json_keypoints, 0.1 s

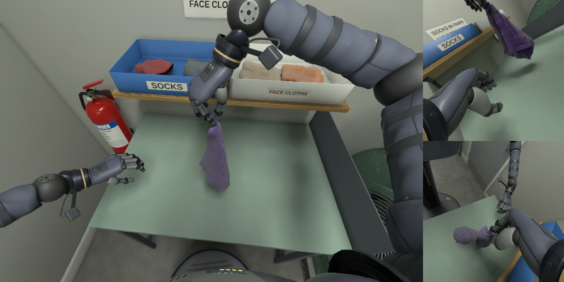R 439 -43 1185, 6 -17 -98, -28 94 -18, 0, tips 16 39 125, 21 52 126, 5 49 125, -13 47 122, -27 48 109. L 435 230 941, 25 -43 -87, -45 74 -50, 41, tips 15 -19 125, 21 -75 125, 4 -75 125, -12 -75 122, -27 -77 109. Base. Head -6 52. Camera 125 -7 1489, 62 -6 -78, -10 -100 0
{"right": {"points": [431.9, -23.0, 1303.2, 441.4, -52.6, 1186.8, 435.7, -33.7, 1183.3], "thumb": [15.9, 39.0, 124.6], "index": [21.4, 52.3, 126.1], "middle": [4.7, 48.7, 125.4], "ring": [-12.6, 47.0, 121.7], "little": [-27.2, 48.5, 109.5]}, "left": {"points": [404.4, 281.2, 1045.0, 421.4, 252.2, 925.8, 448.5, 207.2, 956.1], "thumb": [14.9, -19.0, 124.7], "index": [21.1, -74.7, 125.1], "middle": [4.0, -74.6, 125.2], "ring": [-12.4, -75.0, 121.6], "little": [-27.4, -77.0, 108.9]}, "base": [0.0, 0.0, 0.000], "head": [-0.098, 0.900]}

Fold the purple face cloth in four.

{"right": {"points": [431.9, -23.0, 1303.3, 441.3, -52.5, 1186.9, 435.7, -33.7, 1183.4], "thumb": [20.6, 76.9, 103.6], "index": [18.8, 29.3, 114.9], "middle": [5.0, 37.7, 119.0], "ring": [-12.6, 47.4, 121.7]}, "left": {"points": [404.2, 281.1, 1045.0, 421.2, 252.1, 925.9, 448.4, 207.0, 956.3], "thumb": [15.0, -19.0, 124.7], "index": [21.2, -75.1, 125.0], "middle": [4.4, -75.2, 125.2], "little": [-27.4, -77.4, 108.8]}, "base": [-0.1, 0.0, 0.000], "head": [-0.101, 0.899]}
